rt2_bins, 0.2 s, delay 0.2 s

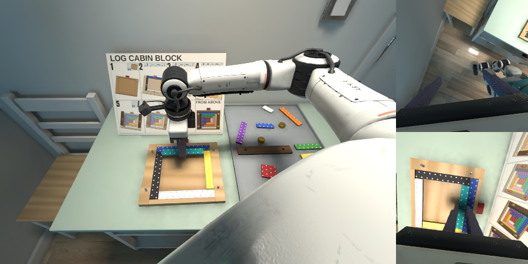R 452 -198 48, 0 0 -100, 85 -53 0, 22. L 260 402 307, 0 0 -100, 0 -100 0, 128. Base. Head -34 48. Camera 135 -45 525, 55 -38 -74, -56 -83 0

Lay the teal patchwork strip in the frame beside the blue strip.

0 128 128 125 128 128 128 255 128 128 128 128 128 128 0 128 128 128 128 128
